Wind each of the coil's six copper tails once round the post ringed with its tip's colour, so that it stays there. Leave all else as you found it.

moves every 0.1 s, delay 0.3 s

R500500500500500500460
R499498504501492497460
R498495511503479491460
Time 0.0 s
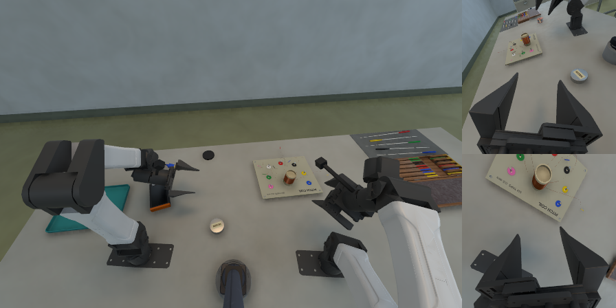C547 R575630332493591541573476564075 L472629341594534502487541410075

R498493518504470487468
R499491521505466485500
R498492521506465485500
R498493520506465485500
R497494520506465485500
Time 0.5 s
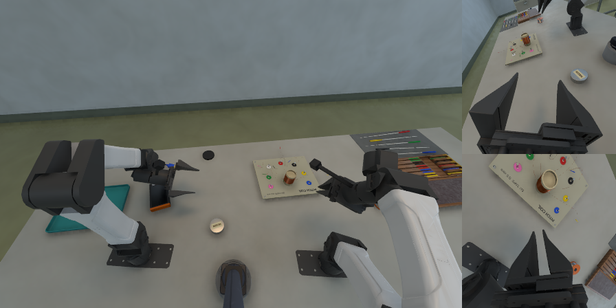C547 R574629336492591541545467583015 L472629341594534502487541410075

R497495520506465484500
R497494520506465484500
R498495520506466484500
R498496521506466484500
R498497521507466484500
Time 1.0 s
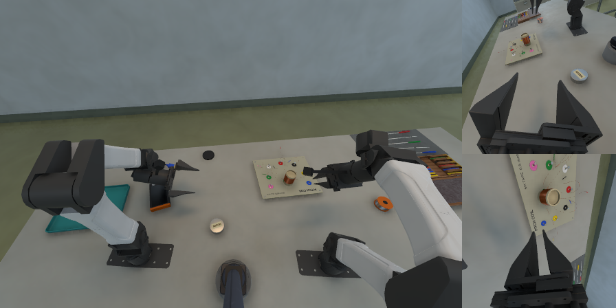C547 R573627343490590542486456589015 L472629341594534502487541410075

R498497521507466484500
R498497521507466483500
R498498521507466483500
R498498521507466483500
R498498521507466484500
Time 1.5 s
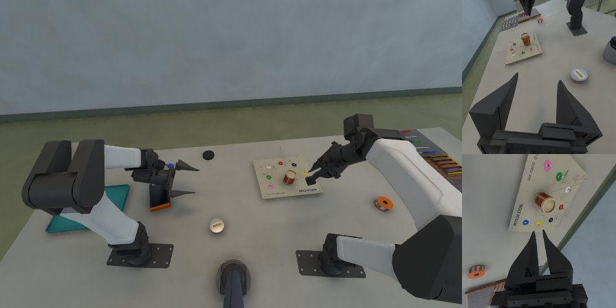C547 R571627350488589544438459566015 L472629341594534502487541410075

R497498522507466483500
R497499522507467483500
R497500521507467484500
R497501521507466484500
R498501521508467483500
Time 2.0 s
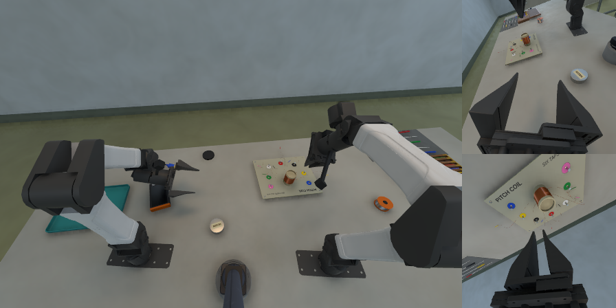C547 R570627359486588545403478513015 L472629341594534502487541410075

R498500518507474487500
R499498512504485492500
hold
hold
R501499504500501500500
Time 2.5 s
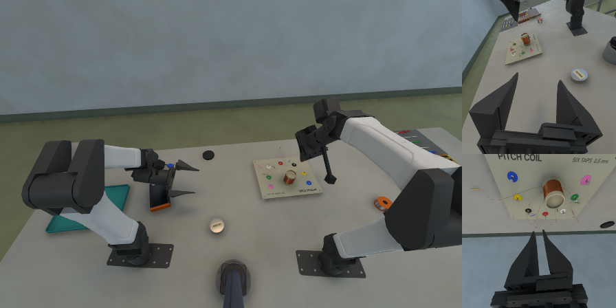C547 R569629365484588546405499470015 L472629341594534502487541410075

R511500504497507502500
R522500505494515504500
R529501505491524505500
R529501505490529506500
R528503505489532507500
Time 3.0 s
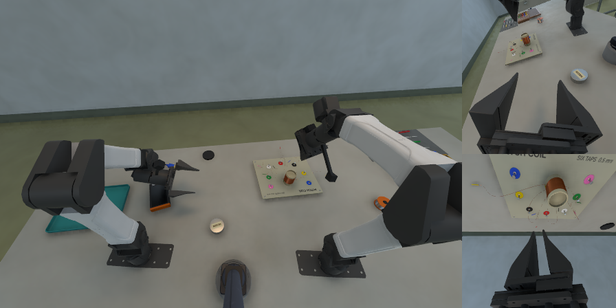C547 R571628366486588545404498473015 L472629341594534502487541410075

R528504505490533507500
R529506505491534505500
R528508505491534504500
R528510505492534503500
R527513506493534503500
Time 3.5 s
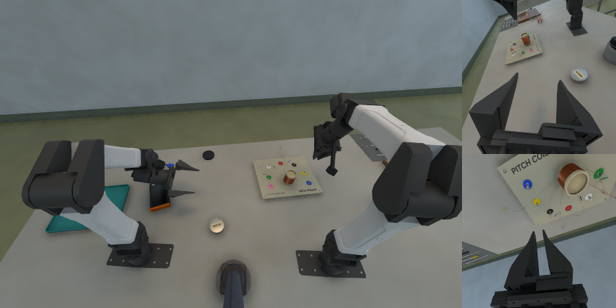C547 R585630368497594534404487526015 L472629341594534502487541410075

R526516504493534502500
R525520504493535501500
R523522503494535500500
R521523503495535499500
R519525503497535498500
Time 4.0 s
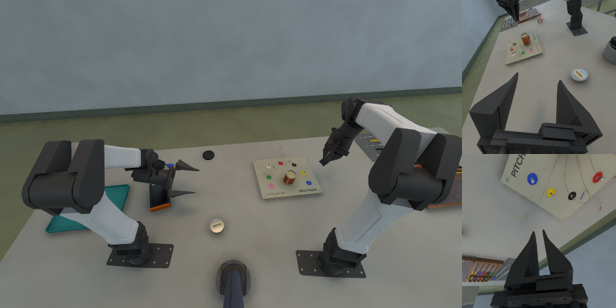C547 R596636370506597523429488569015 L472629341594534502487541410075

R516530501497535497500
R511534499497532497500
R507533499497527497500
R505524498498518498500
hold
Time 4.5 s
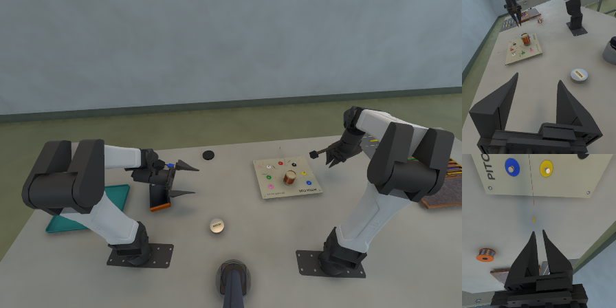C547 R604646372518598511476493597015 L472629341594534502487541410075

hold
hold
R504511497499497500500
R508516496499494500500
R508520495499494500500
R507520496499496500500
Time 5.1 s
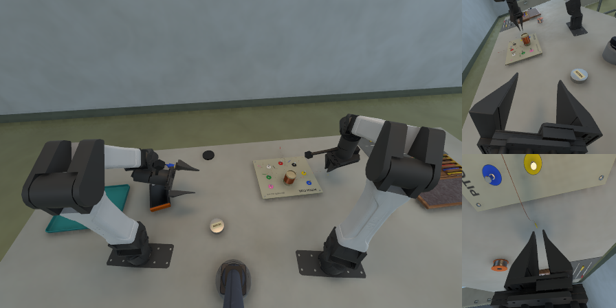C547 R605652372521597507495494600015 L472629341594534502487541410075

R503518497499497501500
R501515497499498501500
R499512497500499500500
R498510496
hold
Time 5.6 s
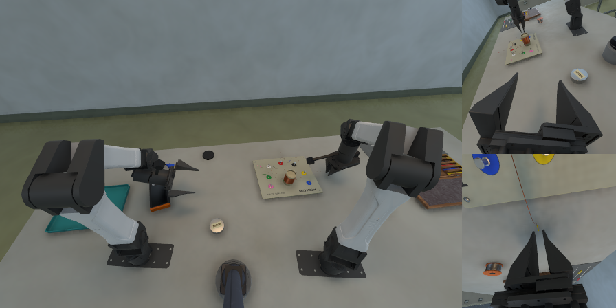C547 R608658371522597509488494599015 L472629341594534502487541410075

hold
R499506496499500501485
hold
hold
hold
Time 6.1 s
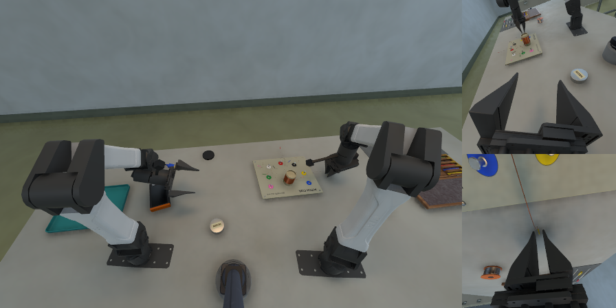C547 R608660371522597509488493599013 L472629341594534502487541410075

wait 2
R499503499
R501491501501500500500
R502479504502499500500
R502473510503495502500
R502472518506491503500
R503476523508487504500
R502481523509484505500
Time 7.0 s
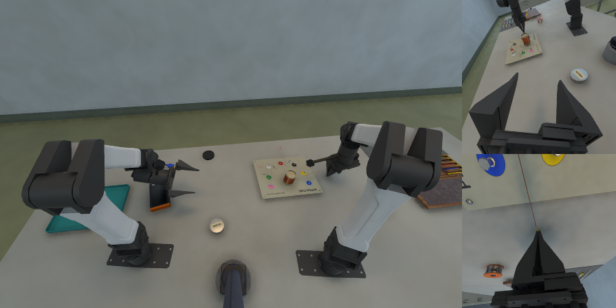C547 R608658369521597507488496599001 L472629341594534502487541410075

R501487521509483506500
R500494517507484505500
R500498512505489504500
hold
hold
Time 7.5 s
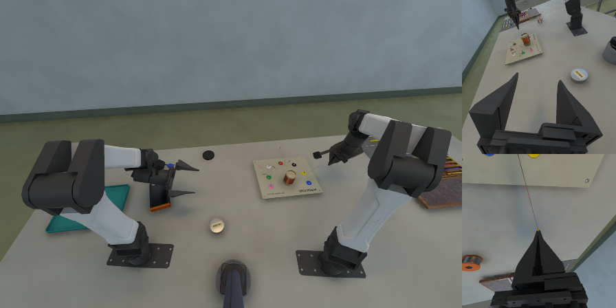C547 R608648378512597522469483593001 L472629341594534502487541410075

R503500505501499500500
hold
hold
R502500503
R502502503
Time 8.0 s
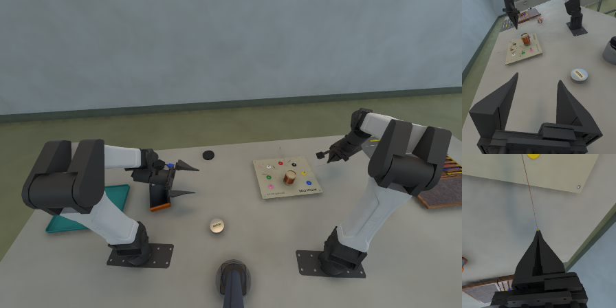C547 R607648380507596526461479590001 L472629341594534502487541410075

R503513502500498501500
R505524501
R506529503
R506526506500499500500
R503519510
R499514509499500501500
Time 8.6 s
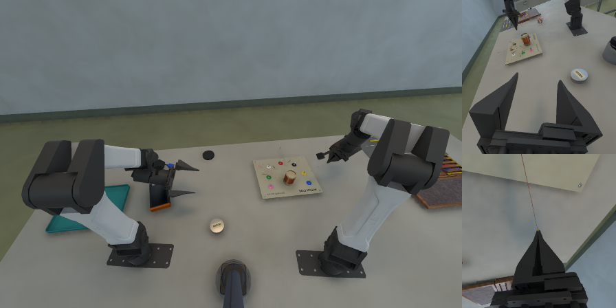C547 R609651381506596527460478589001 L472629341594534502487541410075

R496508511
R495503515
R496499514
hold
R500501505500500500500
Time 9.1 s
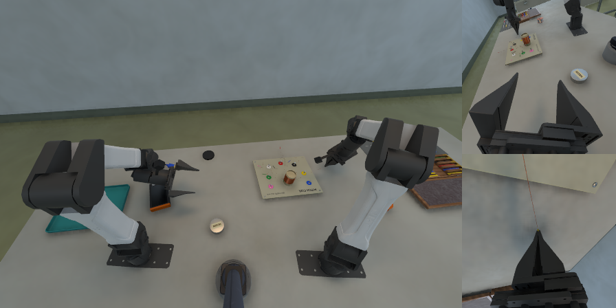C547 R609658384506597525460479589001 L472629341594534502487541410075

hold
hold
R501500504500500499519
hold
R501501503
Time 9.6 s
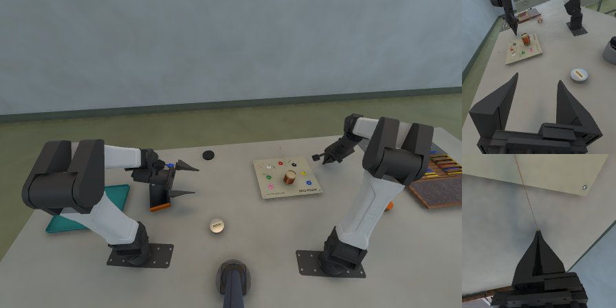C547 R608658386505597525459479589001 L472629341594534502487541410075

hold
R500500502500500500500
R499490499
R497478497501500500500
R493469497499499500500
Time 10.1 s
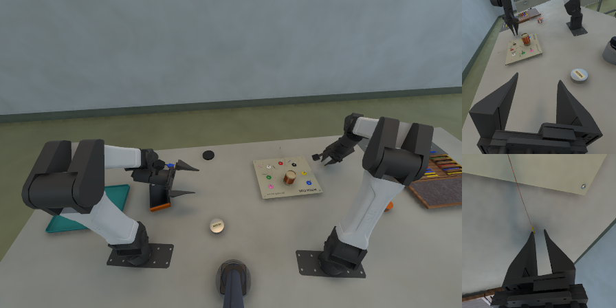C547 R608658387506596526459479589020 L472629341594534502487541410075

R487464499498498501500
R475463504495496503500
R462464505493493504500
R452472507491492505500
R447486505489492506500
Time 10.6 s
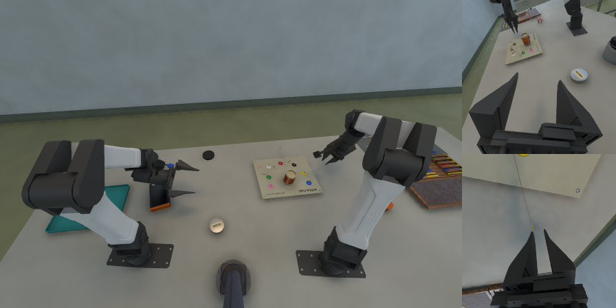C547 R604650384503598521458482589020 L472629341594534502487541410075

R447498503488492506500
R448503502488492506500
R456506503491494505500
R466507503494496504500
R478506503
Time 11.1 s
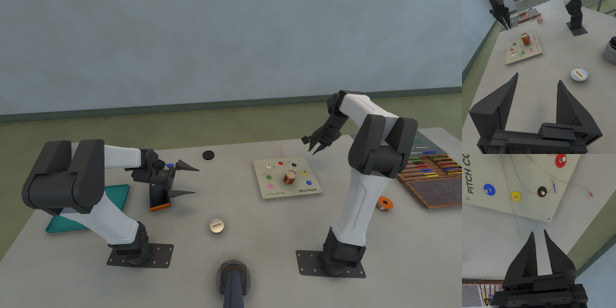C547 R585640386495600508448490585020 L472629341594534502487541410075

hold
R495503502499500501500
hold
R498503501499499501495
R500504501500493501500
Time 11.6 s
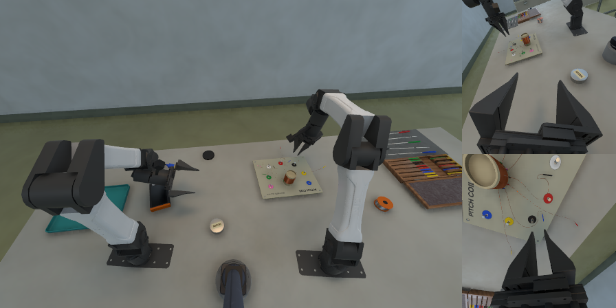C547 R572642387490600499443495582020 L472629341594534502487541410075

R502506502500487502500
R501510501500485502500
R499515500499487502500
R498518501
R495521502
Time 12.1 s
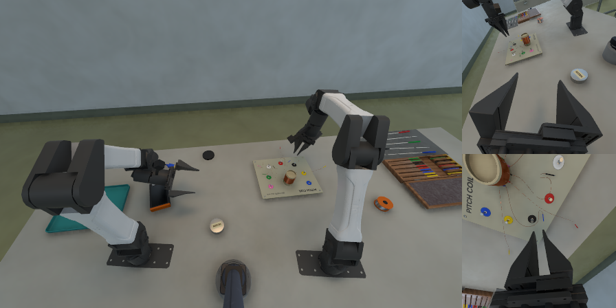C547 R573643387490599499437494577015 L472629341594534502487541410075

R492523503
R490524503
R490524503
R493523501
R496517500499500501500
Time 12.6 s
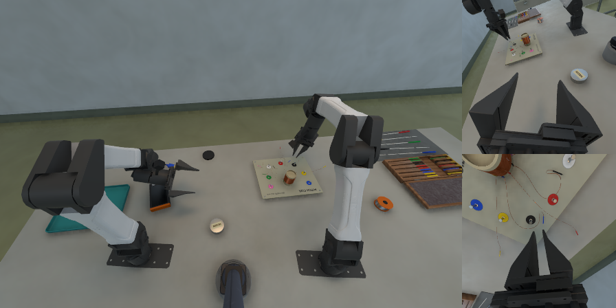C547 R572648389489599499429493570015 L472629341594534502487541410075

R498511499500500501500
R498510499500500501500
R498510498500500501500
R498507498
hold
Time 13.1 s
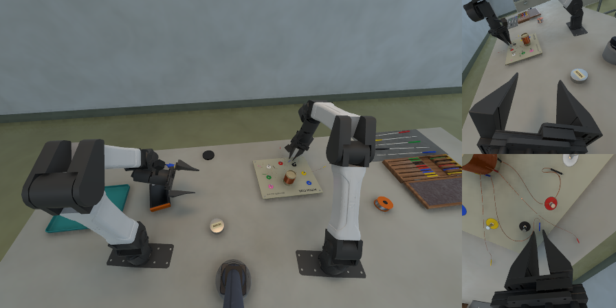C547 R571655390489599499428493569015 L472629341594534502487541410075

hold
R498504498500500501485
hold
hold
hold
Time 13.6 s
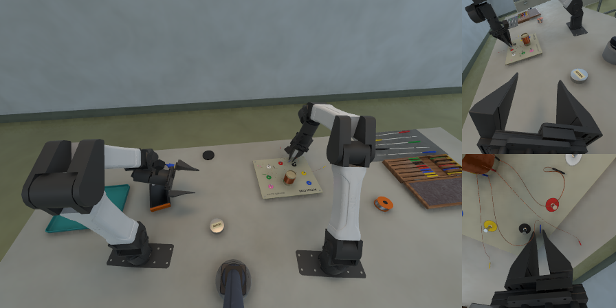C547 R570657390489599499428493569014 L472629341594534502487541410075

R497504501500500501500
hold
R499499502
R502490506499501500500
R506482512499504500500
R511480521501508499500
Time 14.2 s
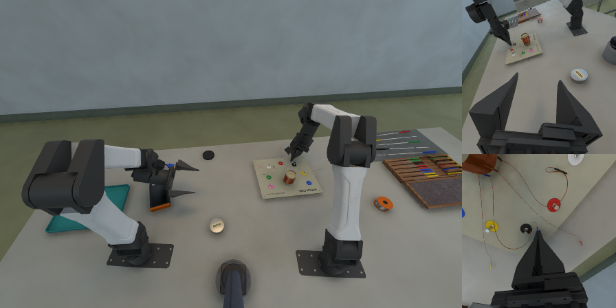C547 R571657389490599499428494569001 L472629341594534502487541410075

R517483524501514498500
R522487524501518497500
R529489520502520497500
R537487513504521497500
R543488503504521497500
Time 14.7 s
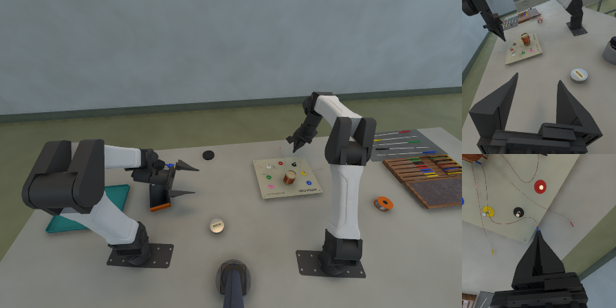C547 R576647398492600502439493579001 L472629341594534502487541410075

R547490490504521497500
R546490477505521497500
R543490467506521497500
R537490463507521497500
R529494459506521498500
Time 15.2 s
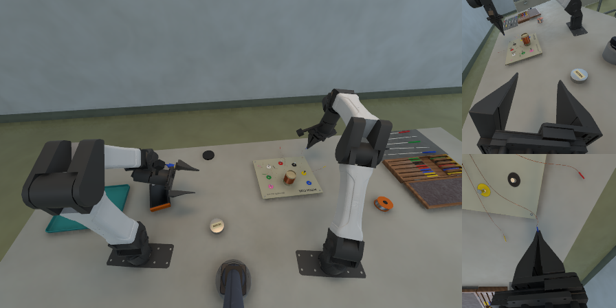C547 R592645398496600507464492593001 L472629341594534502487541410075

R523497454505521499500
R517499451504520500500
R512499451504519500500
R508498454505517500500
R505498465504513500500
